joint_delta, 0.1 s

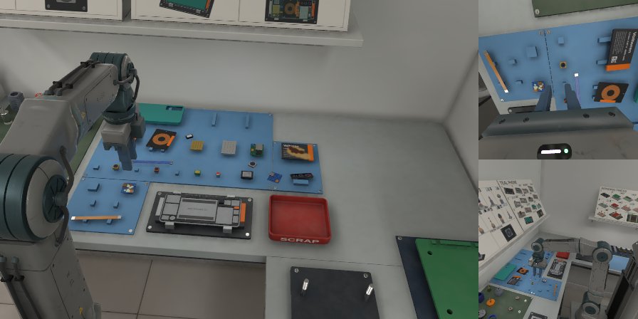R joints 14 -2 5 104 0 78 -88, 432 -60 50, 0 0 -100, 98 -19 0, 26. Torso joints 184. Base. Camera -253 -221 666, 73 -9 -67, -10 -99 3

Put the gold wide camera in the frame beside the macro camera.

R479517520494501487540500 B500500500
